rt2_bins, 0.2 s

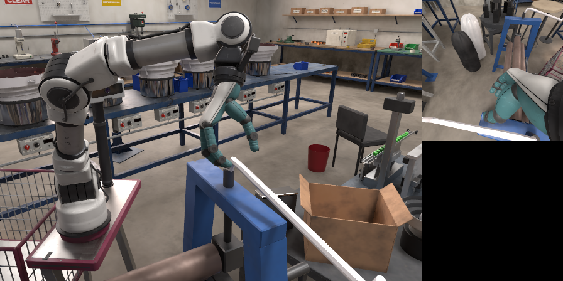R 771 -428 1294, 51 -27 -82, -83 -41 -38, 47, tips 15 16 124, 21 77 126, 4 77 125, -13 78 122. Camera 749 -994 1541, -5 93 -36, 100 5 0

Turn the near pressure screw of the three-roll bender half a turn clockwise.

0 123 129 131 128 128 128 131 128 128 128 128 128 128 128 128 128 128 128 128
